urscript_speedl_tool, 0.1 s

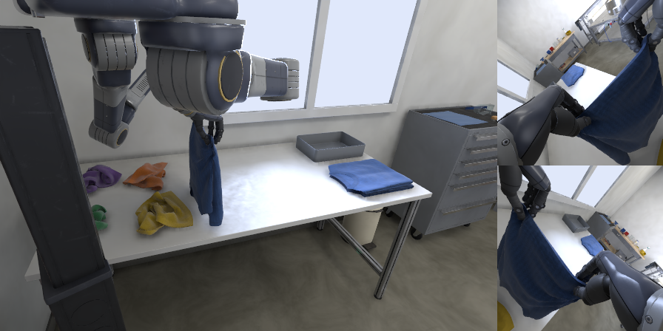R -115 342 850, 11 99 10, 71 -15 69, 3, tips 11 33 125, 22 50 126, 4 52 127, -12 47 122, -28 48 109. L -186 340 1044, 15 99 0, -99 15 -3, 0, tips 23 -37 125, 22 -54 127, 5 -49 126, -11 -43 120, -27 -49 109. Base. Camera 1491, 2 46 89, 100 -4 0

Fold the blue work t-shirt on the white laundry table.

speedl(in_tool([-0.035, 0.063, 0.094, 0.00, 0.00, 0.00]), a=5) # right
rq_move(255) # right
set_thumb([0.000, 0.000, 0.000]) # right
set_index([0.000, 0.000, 0.000]) # right
set_middle([0.000, 0.000, 0.000]) # right
set_ring([0.000, 0.000, 0.000]) # right
set_little([0.000, 0.000, 0.000]) # right
speedl(in_tool([-0.026, -0.076, 0.091, 0.01, -0.06, -0.06]), a=5) # left
rq_move(255) # left
set_thumb([0.000, 0.000, 0.000]) # left
set_index([0.000, 0.000, 0.000]) # left
set_middle([0.000, 0.000, 0.000]) # left
set_ring([0.000, 0.000, 0.000]) # left
set_little([0.000, 0.000, 0.000]) # left
set_base([0.000, 0.000, 0.00])
